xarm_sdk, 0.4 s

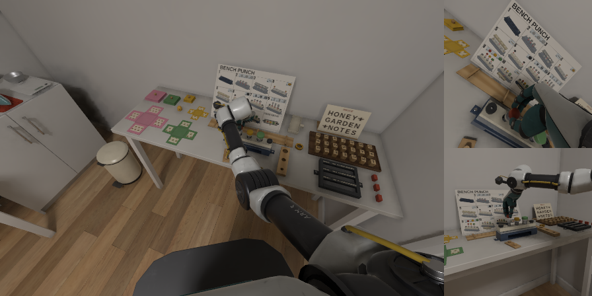R 673 -211 929, 3 -2 -100, 87 -49 4, 17, tips 15 29 124, 24 61 125, 7 60 125, -10 43 56, -22 42 51. Base. Camera 72 -15 1517, 63 -11 -77, -17 -99 0
arm.set_servo_cartesian([672.7, -210.8, 929.1, 177.9, 0.0, 60.4])
arm.set_gripper_position(147)
arm.move_thumb(15.3, 28.9, 123.7)
arm.move_index(24.4, 60.8, 125.3)
arm.move_middle(6.6, 60.3, 125.5)
arm.move_ring(-10.1, 43.3, 55.7)
arm.move_little(-21.9, 41.7, 50.8)
base.move(0.0, 0.0, 0.0)

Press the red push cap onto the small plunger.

arm.set_servo_cartesian([672.5, -210.7, 923.7, 177.8, -0.1, 60.4])
arm.set_gripper_position(19)
arm.move_thumb(17.0, 48.2, 117.6)
arm.move_index(22.4, 51.2, 122.2)
arm.move_middle(6.0, 50.7, 121.5)
arm.move_ring(-10.2, 43.6, 55.6)
arm.move_little(-21.3, 41.3, 51.2)
base.move(0.0, -0.1, 0.0)
